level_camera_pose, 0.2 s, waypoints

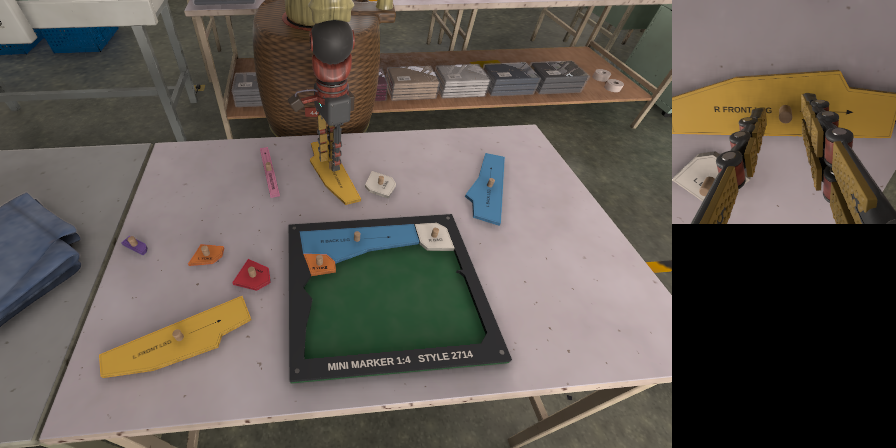R -6 558 699, 0 100 0, -39 0 92, 35. Base. Camera 1401, 1 76 65, 100 -1 0
R498640425500600500461500592035 B500500500

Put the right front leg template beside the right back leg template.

R498641425500600500462500592000 B501499500
